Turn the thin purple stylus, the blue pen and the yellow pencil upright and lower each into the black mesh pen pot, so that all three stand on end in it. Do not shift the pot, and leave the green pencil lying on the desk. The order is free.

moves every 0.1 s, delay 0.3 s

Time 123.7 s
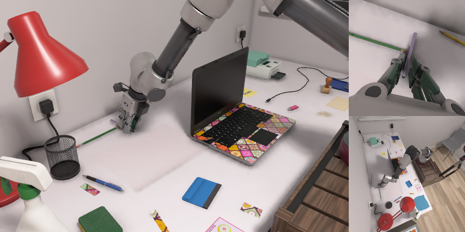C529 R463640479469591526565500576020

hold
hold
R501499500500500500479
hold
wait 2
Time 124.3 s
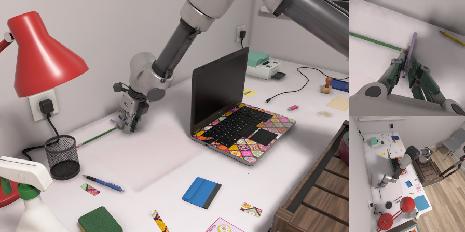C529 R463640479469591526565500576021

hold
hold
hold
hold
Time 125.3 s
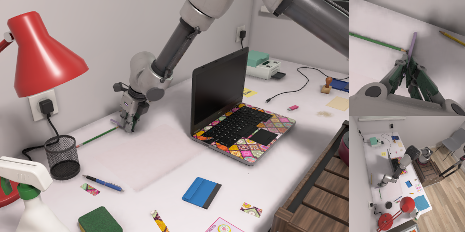C529 R463639479469592526565500576008

R487457477486528509500
R485461475483531510500
R484465474481531510500
R483470475480530510500
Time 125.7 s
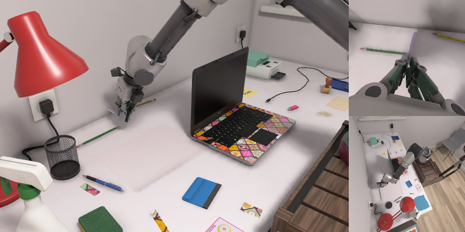C529 R459625474468591525580513558008

R483472475478530511500
R483474474477529511500
R483475473476528510500
R483477473474526510500
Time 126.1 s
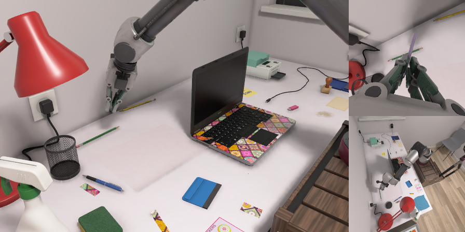C529 R452612465463592516593535513008

R483478473473525510500
R482478473472523510500
R482479472472521509500
R483481474474518508500
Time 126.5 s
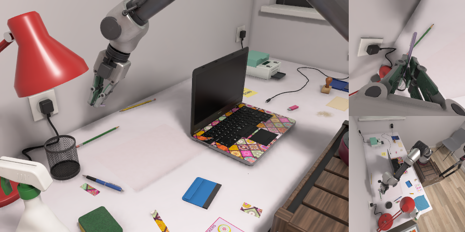C529 R445603454453588502582545464008

R484484477477515507500
R489489483483510505500
R493492490489506503500
R498495496
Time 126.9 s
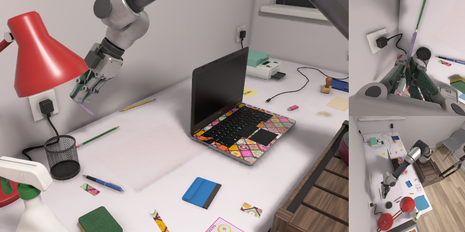C529 R437596443441579487561534428008

R500498499498501501500
hold
hold
hold
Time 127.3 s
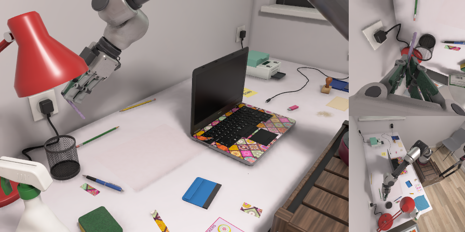C529 R434593440436575481554526420008

R498496494496502501500
R493493488491505502500
R486489478485508504500
R481487470481509505500
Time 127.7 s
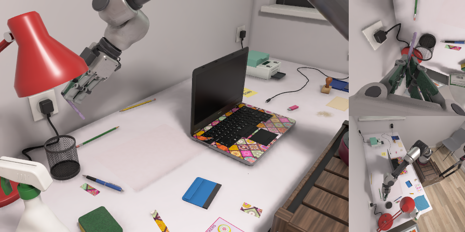C529 R434594440436574481553525419008

R480490468483507505500
R482496472488505504500
R487504481
R492511488497501501500
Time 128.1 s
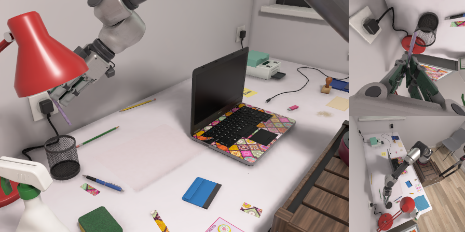C529 R428590430429566474543510410008

R497520495
R499527499
R501532501
R501534501
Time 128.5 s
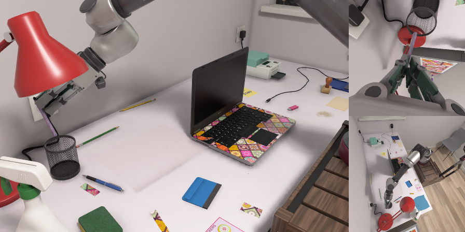C529 R422593423427562471540504408008

R501533500
R501531500
R501526500
R501520500
